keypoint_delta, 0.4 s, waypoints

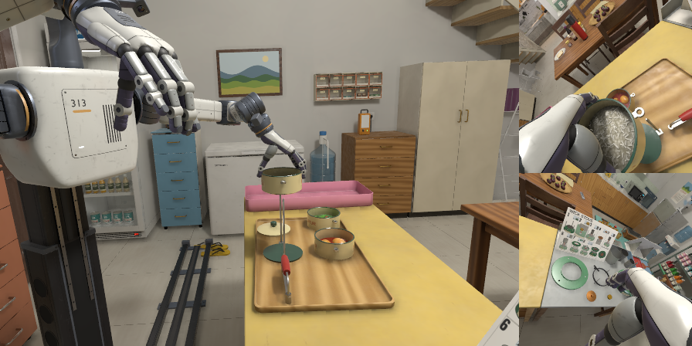R -136 27 419, 0 100 0, 90 0 -44, 96, tips 15 -12 123, 21 106 124, 4 106 125, -13 107 122, -28 104 102. L 54 235 964, -11 99 0, -99 -11 -4, 96, tips 15 15 121, 22 -117 116, 4 -117 119, -12 -115 117, -27 -107 100. Base. Camera 503, -1 23 97, 100 4 0

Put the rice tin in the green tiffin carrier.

R500499499 L500540500500500498500500502t498457502i498522507m501519503r502513504l499498498 B500500500
